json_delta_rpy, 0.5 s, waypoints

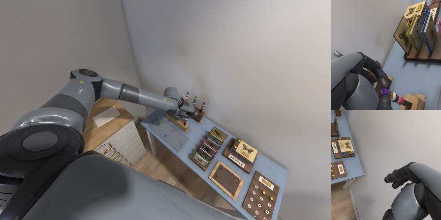R 253 -681 1361, -26 -12 -96, 93 24 -28, 96, tips 17 -13 122, 29 106 123, 6 107 125, -18 107 121. L 549 55 942, 1 0 -100, -49 87 0, 2, tips 17 -32 107, 25 -57 109, 6 -44 66, -13 -41 59. Base. Head 22 53. Camera 119 27 1559, 56 22 -80, 37 -93 0

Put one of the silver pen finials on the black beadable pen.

{"right": {"position": {"x": -0.2, "y": 0.1, "z": 0.1}, "thumb": {"thumb_x": 0.0, "thumb_y": 0.1, "thumb_z": 0.0}, "index": {"index_x": 0.0, "index_y": -0.1, "index_z": 0.0}, "middle": {"middle_x": 0.0, "middle_y": -0.1, "middle_z": 0.0}, "ring": {"ring_x": 0.0, "ring_y": -0.1, "ring_z": 0.0}}, "left": {"position": {"x": 0.1, "y": 0.1, "z": 0.1}, "grip": 0.11, "thumb": {"thumb_x": 0.6, "thumb_y": 5.2, "thumb_z": -0.1}, "index": {"index_x": 1.1, "index_y": -7.2, "index_z": -0.1}, "middle": {"middle_x": 0.0, "middle_y": 0.0, "middle_z": 6.4}, "ring": {"ring_x": 0.0, "ring_y": 1.2, "ring_z": 5.9}}, "head": {"pan": -0.1, "tilt": 0.0}}
